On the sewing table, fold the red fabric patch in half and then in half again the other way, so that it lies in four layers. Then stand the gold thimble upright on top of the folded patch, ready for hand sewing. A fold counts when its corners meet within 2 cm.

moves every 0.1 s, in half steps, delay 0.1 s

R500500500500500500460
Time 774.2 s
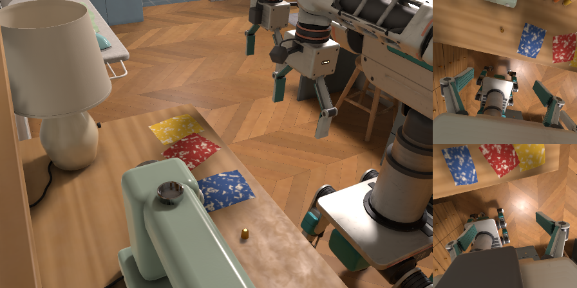C536 R535620503500600500456500590144e531571585 L546615428500600500455500590144e599556363

R490510493500508500460 L504500491
R475524483500518500460 L512500475
R450546465500534500460 L523500453
R427566449500550500460 L533500432
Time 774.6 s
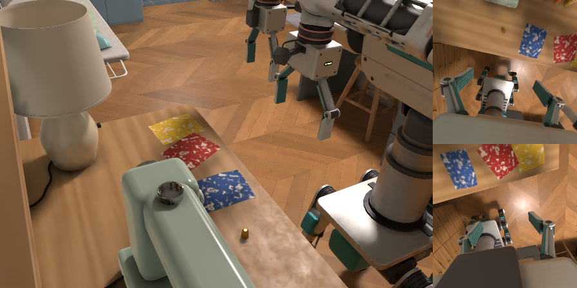C536 R531623500500600500465500594099e529573583 L547615424500600500455500590144e602556360

R412580439500562500460 L535500428
R404588436499568502460 L530500437
R401590434499570502470 L522500459
R400592436499570502500 L512500479
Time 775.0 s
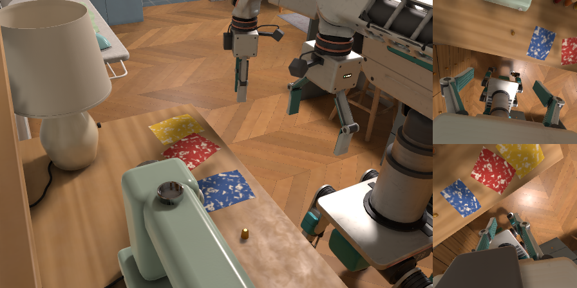C536 R515638489501600501503499600033e522580573 L553615413499600500455499590144e609556350

R401592434499570502500 L503500493
R401592434498570504500
R409592440498562504500
R424592450498552504500
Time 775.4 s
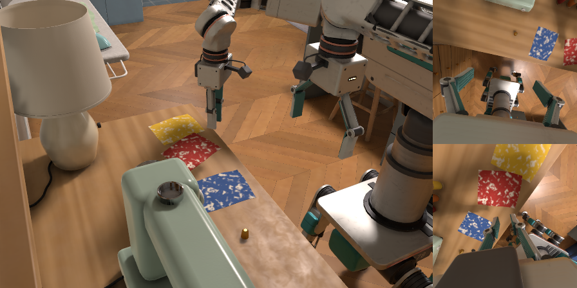C536 R498654478501600501544499590030e517589560 L553615412500600500455500590144e610556350

R441586461498538504500
R458576471498528504500
R473554482498516504500
hold
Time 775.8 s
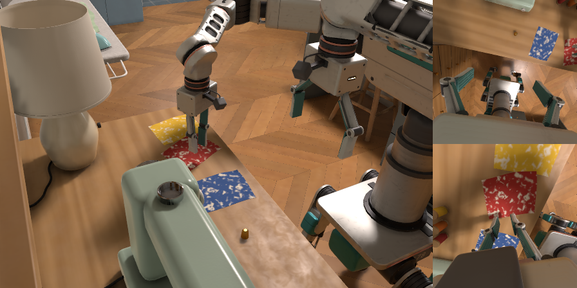C536 R490667473501600501559499580030e515595553 L553615412500600500455500590144e610556350

hold
hold
R500502500500500500500
hold
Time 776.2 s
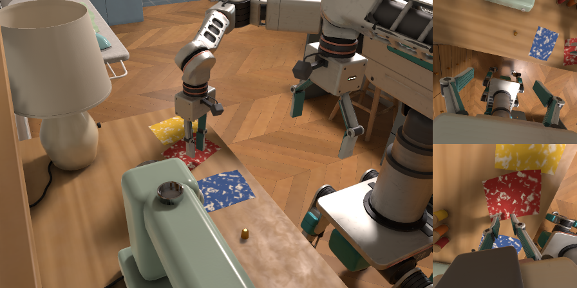C536 R489669472500600500561500579030e515597552 L553615412500600500455500590144e610556350

hold
R499508502
R498520504
R496532503
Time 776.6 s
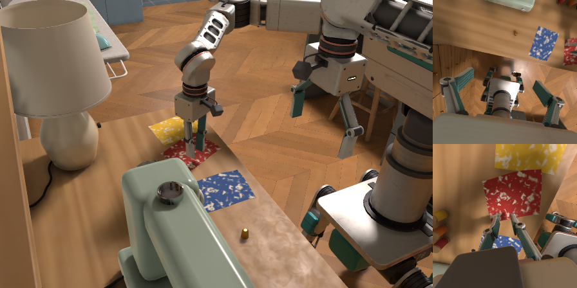C536 R489670472500600500561500579030e515598552 L553615412500600500455500590144e610556350

R496534503
R499532502
R499528502
R500522500
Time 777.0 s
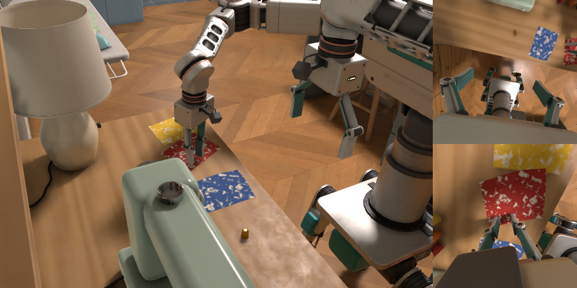C536 R488676473500600500561500579030e515601552 L553615412500600500455500590144e610556350

hold
R500504500
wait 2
R500504496500508500500
R499504488500516500500
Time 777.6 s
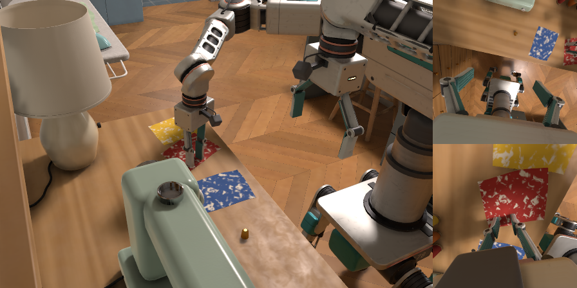C536 R488677473500600500561500579030e515601552 L553615412500600500455500590144e610556350

R498504481500526500500
R497504474500534500500
R498504472500540500500
R498506472500540500500
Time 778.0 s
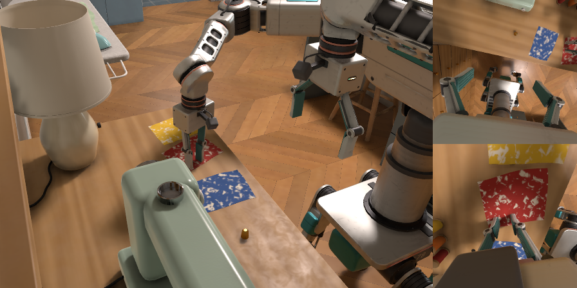C536 R488677469500600500573500568030e515602548 L553615412500600500455500590144e610556350

R498506477500536500500
R498506481500528500500
R499506488500518500500
R499502493
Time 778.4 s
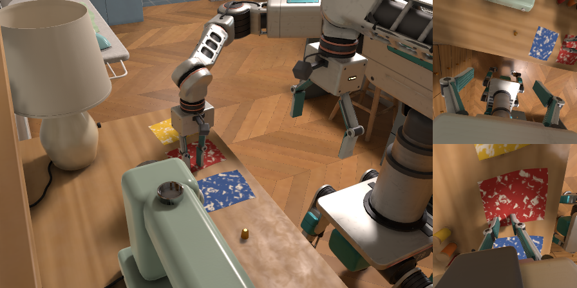C536 R487677466500600500585500552030e515604545 L553615412500600500455500590144e610556350

R496490500
R488474503
R464458509
R445454513499502502500
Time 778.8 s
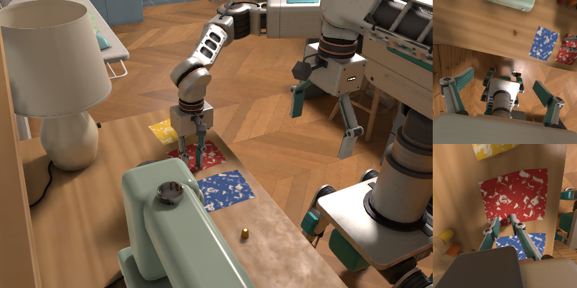C536 R486675465500600500586500550030e515601544 L553615412500600500455500590144e610556350

R437470516
R445488513500504500500
R465498508
hold
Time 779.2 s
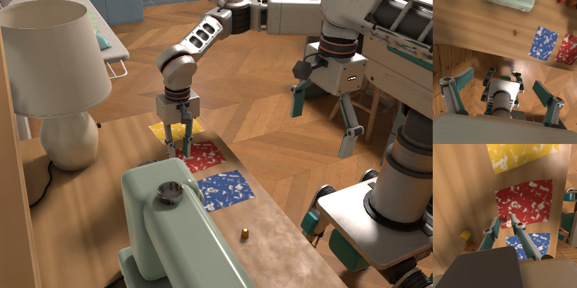C536 R476670468500600500587500549030e514599543 L553615412500600500455500590144e610556350

hold
hold
hold
R496514503
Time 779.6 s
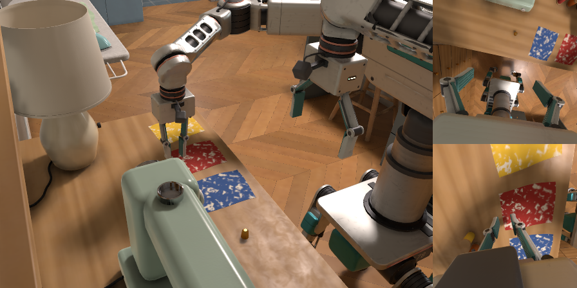C536 R475670468500600500587500548030e514599543 L553615412500600500455500590144e610556350

R496526505500502500500
R495534506500504500500
R496532503
R499530502
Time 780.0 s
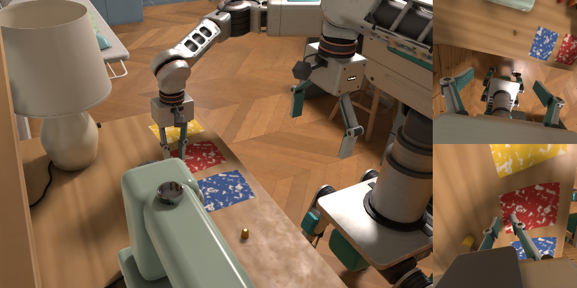C536 R474675469500600500588500547030e514601543 L553615412500600500455500590144e610556350

R500526500
R500518500
hold
hold
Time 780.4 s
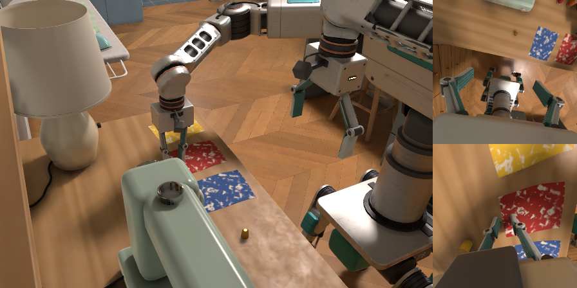C536 R474677469500600500588500547030e515603542 L553615412500600500455500590144e610556350

hold
R500508500500500500470
hold
hold
hold
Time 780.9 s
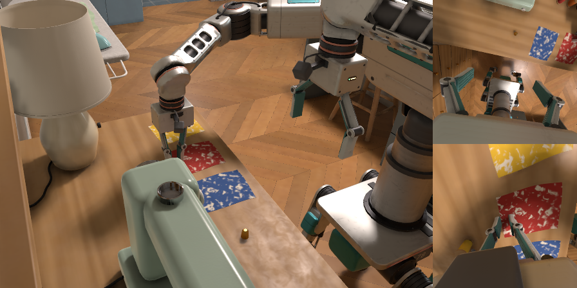C536 R474678469500600500588500547002e515603542 L553615412500600500455500590144e610556350

hold
hold
hold
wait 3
R505492503
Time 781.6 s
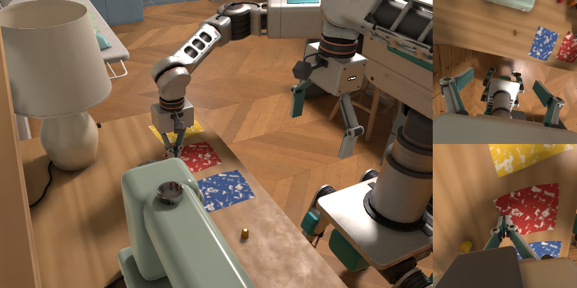C536 R474678469500600500588500547002e515603542 L553615412500600500455500590144e610556350

R514476507e501494516
R529458514498500504500
R541450520497500507500
R553454528494500513500
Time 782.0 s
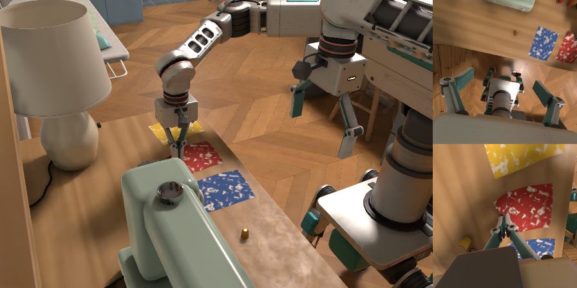C536 R478672471497600499588503547002e515601548 L553615412500600500455500590144e610556350

R559464531490500515500
R564476533489500519500
R568492535488500521500
R568508535489500523500
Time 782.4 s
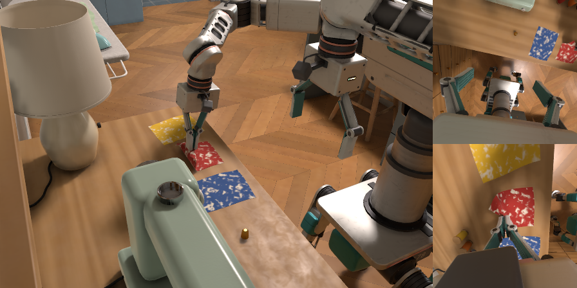C536 R489667476485599492587516546002e518600563 L553615412500600500455500590144e610556350

R563526535487500523500
R557538530488500521500
R546544524489500517500
R532536516494500513500
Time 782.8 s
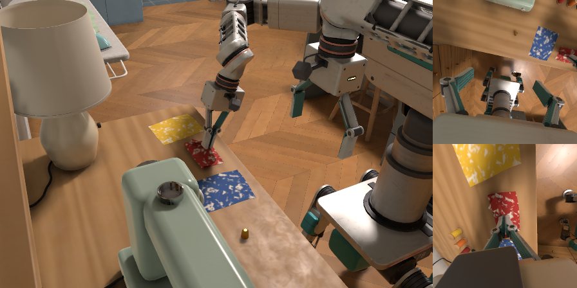C536 R499673482472595485584531545002e523605575 L553615412500600500455500590144e610556350

R518522509
hold
hold
hold
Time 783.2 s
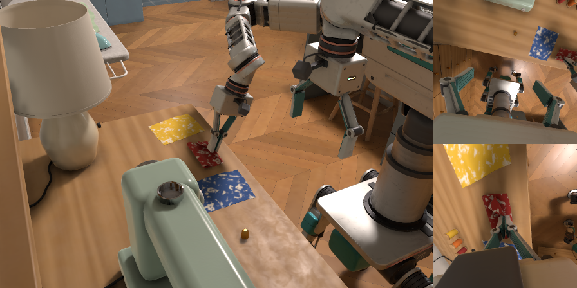C536 R502675483470594484583534544002e524606577 L553615412500600500455500590144e610556350

R500500500500500500528
R500500500
hold
hold
hold
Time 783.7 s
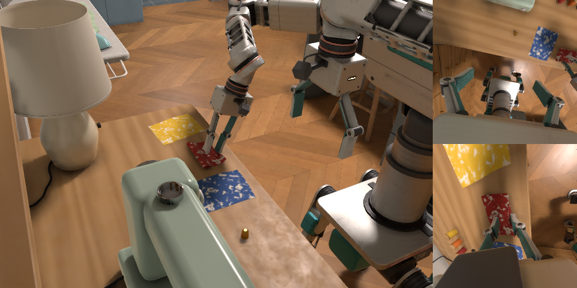C536 R502675483470594484583534544030e524606577 L553615412500600500455500590144e610556350

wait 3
R498498499501500498500
R495486497507500486500
R487474494513500473500
R477478484523500458500
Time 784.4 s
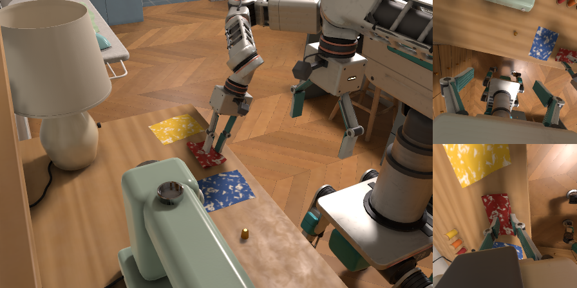C536 R501674483474596486584529545030e523604575 L553615412500600500455500590144e610556350

R471496477526500450500
R476522477521500461500
R485538486
R494532495503500495500
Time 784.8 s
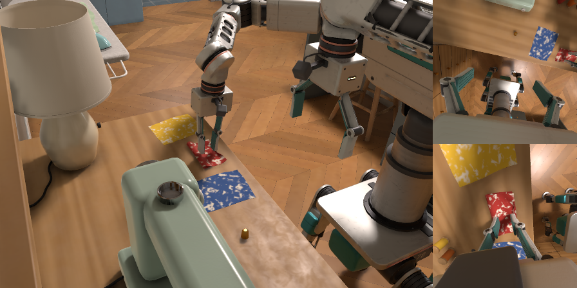C536 R497675480499600500588501547030e518603561 L553615412500600500455500590144e610556350

R496514500
R496484503499498502500
R495464506500492500500
R492460512500466500500
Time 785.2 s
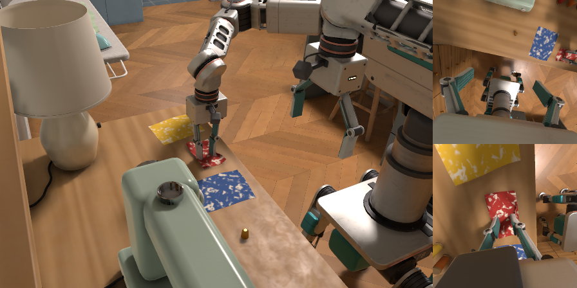C536 R496676479500600500588500547030e517602561 L553615412500600500455500590144e610556350

R490472515500438500500
R490488520500418500500
R488494521500410500500
R487496523500408500500
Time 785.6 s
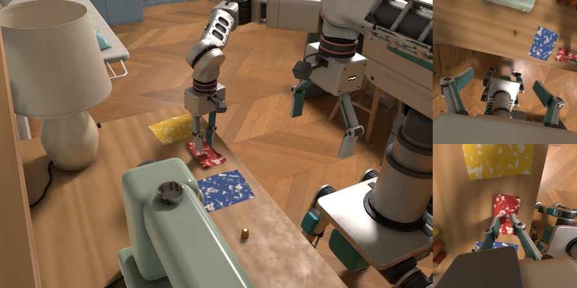C536 R494671482500600500565500576030e518597563 L553615412500600500455500590144e610556350

R487496523500406500500
R486496524500406500500
R486498524500406500500
R484496523500408500500
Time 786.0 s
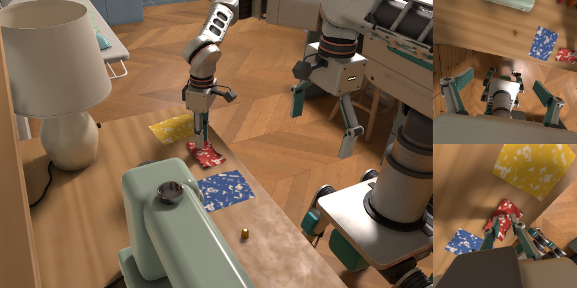C536 R492671486500600500513500599030e519594566 L553615412500600500455500590144e610556350

R487496523502412501500
R489498519502424501500
R491498514500442500500
R496500509500466500500
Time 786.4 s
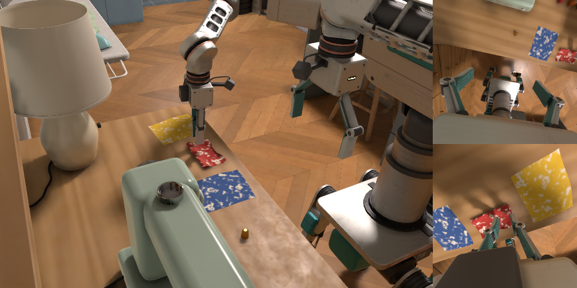C536 R490670490500600500463500593030e519591568 L553615412500600500455500590144e610556350

R498498504500484500500
hold
R500500500
hold
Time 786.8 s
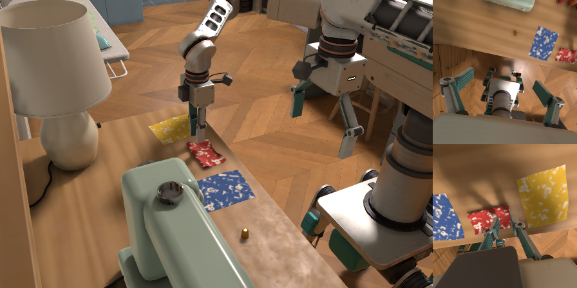C536 R489670491500600500453500588030e520591569 L553615412500600500455500590144e610556350

R499502502
R496512503500498500500
R493524505
R493532505500496500500
R494532504
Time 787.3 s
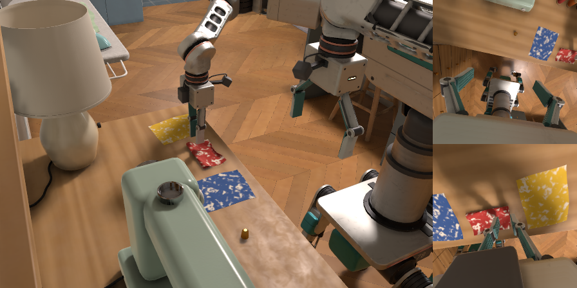C536 R488672491500600500452500588030e519592569 L553615412500600500455500590144e610556350

R497530501
R499526502
R500516500
hold
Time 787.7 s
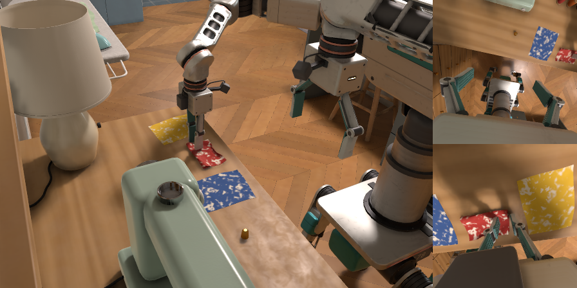C536 R488677492500600500451500587030e519594568 L553615412500600500455500590144e610556350

hold
hold
R502506501500500500470
hold
hold
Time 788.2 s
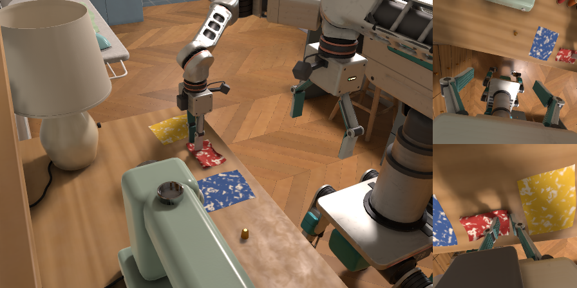C536 R488677492500600499451501587026e519594568 L553615412500600500455500590144e610556350

R499506502
hold
hold
hold
hold
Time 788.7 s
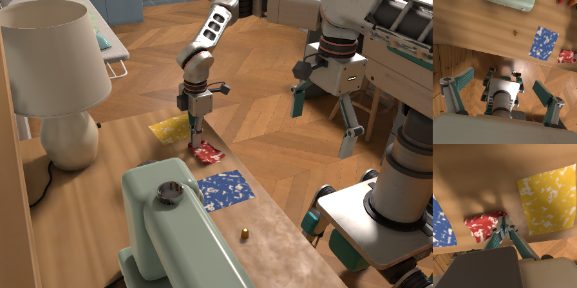C536 R488678492500600500451500587002e519594568 L553615412500600500455500590144e610556350

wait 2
R502492496502500501500
R508476488505500503500
R513460477513500506500
R519452469519500511500
R524458460524500514500
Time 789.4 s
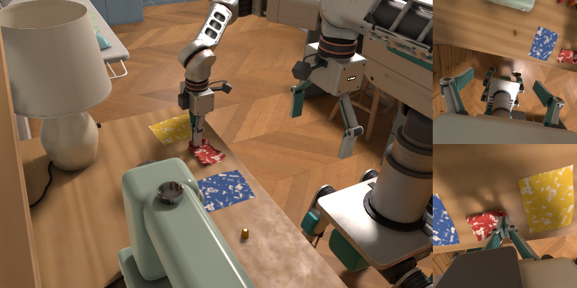C536 R489673489497600504451495587002e518590564 L553615412500600500455500590144e610556350

R528468451530500517500
R532482447533500518500e482470387
R534494443534500521500
R534508443531500519500
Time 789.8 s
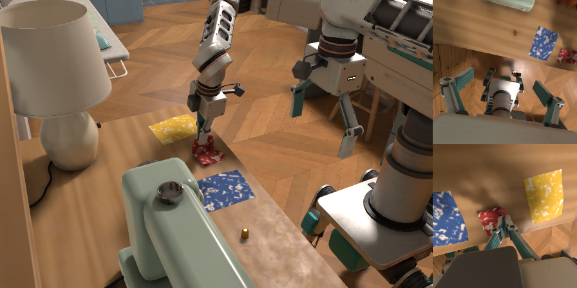C536 R494668481487597521453475585002e515585545 L553615412500600500455500590144e610556350

R532518447529500518500
R529526450523500513500
R526532455517500511500
R520528468511500505500
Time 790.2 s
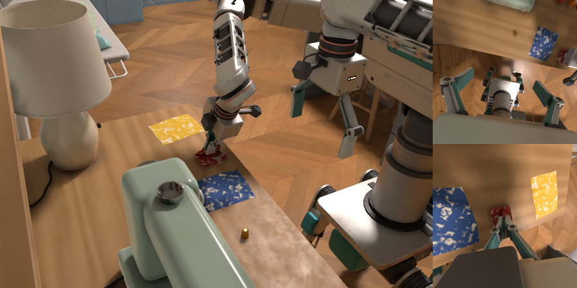C536 R500671472478590537456457579002e515584525 L553615412500600500455500590144e610556350

R511518481
hold
hold
hold
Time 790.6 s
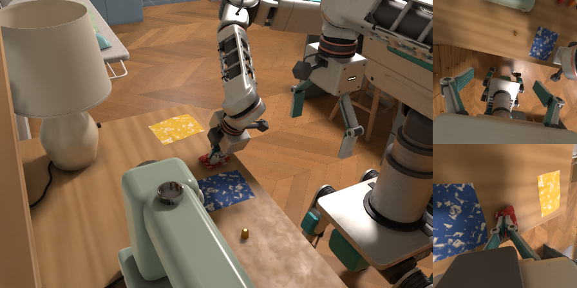C536 R502674468476588540457453577002e516586520 L553615412500600500455500590144e610556350

hold
R512500494
R522500491
hold
R511500496
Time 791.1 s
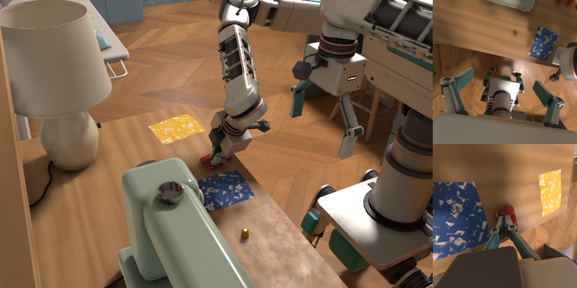C536 R504674467476588540457453577002e516586519 L553615412500600500455500590144e610556350

hold
hold
hold
R500500500500500500522
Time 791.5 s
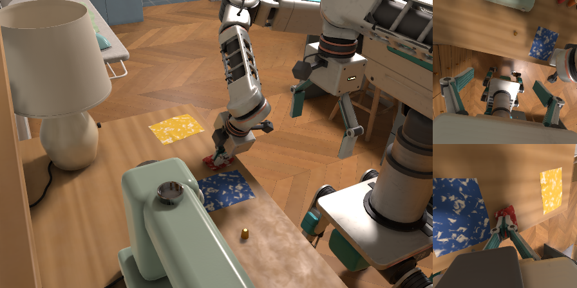C536 R505674467476588540457453577002e516586519 L553615412500600500455500590144e610556350

hold
hold
hold
R501498498
R506484487
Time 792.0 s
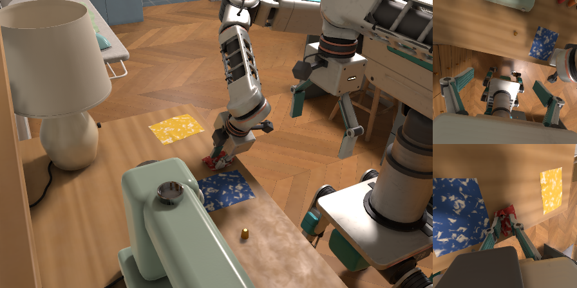C536 R505674467476588540457453577024e516586519 L553615412500600500455500590144e610556350

R513466477498500499500
R513448477483500489500
R508442488468500480500e487494582
R497444501459500476500
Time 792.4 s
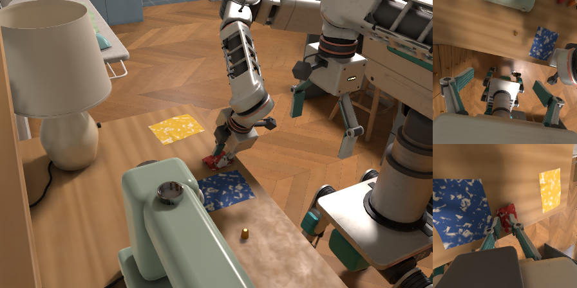C536 R507668464479591536456459580024e516582523 L553615412500600500455500590144e610556350

R494454508460500476500
R495470506475500483500
hold
hold
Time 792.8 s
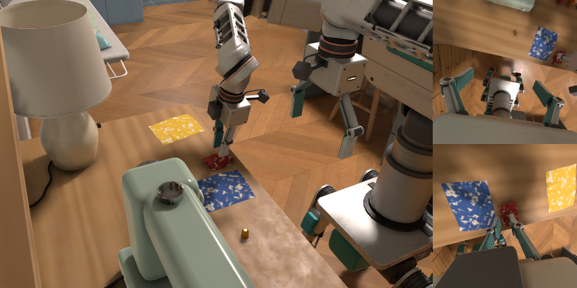C536 R506661465491598516452482586024e514584538 L553615412500600500455500589144e610556350

R500500500
hold
R498502504498500499540
R495516515493500497540
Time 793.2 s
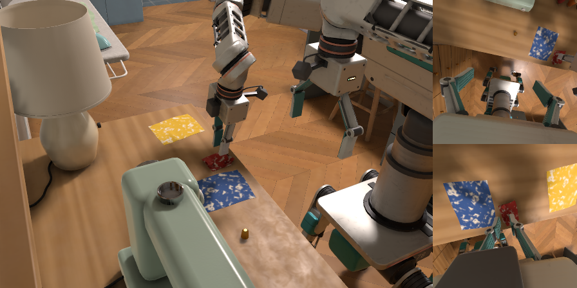C536 R506661465492598515452483586024e514584538 L553615412500600500455500590144e610556350

R489534528486500493540
R484552543478500490523
R481560549476500486500
R485560540483500489500
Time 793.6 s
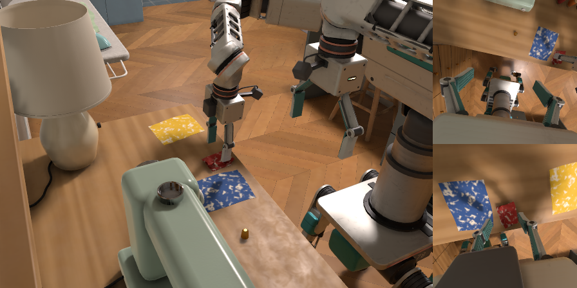C536 R504667470496600506451493587070e515592551 L553615412500600500455500590144e610556350

R491554522489500495500
R497544507496500498500
R499534502
R500522500 L500500500
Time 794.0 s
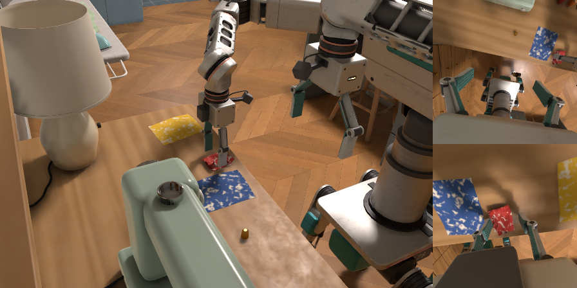C536 R502676474500600500451500587070e516597556 L553615412500600500455500590144e610556350

hold
hold
hold
hold
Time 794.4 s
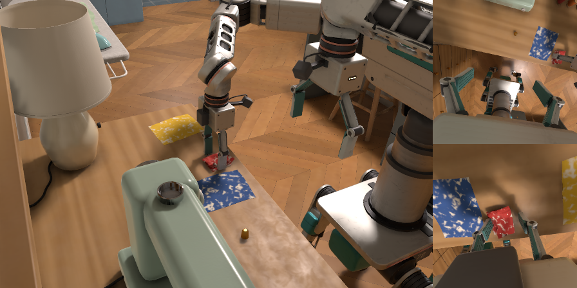C536 R503678474500600500451500587070e516598556 L553615412500600500455500590144e610556350

R498504499504502502500
R499504497505506503500
R495504496505512503500
R492504494504518502500
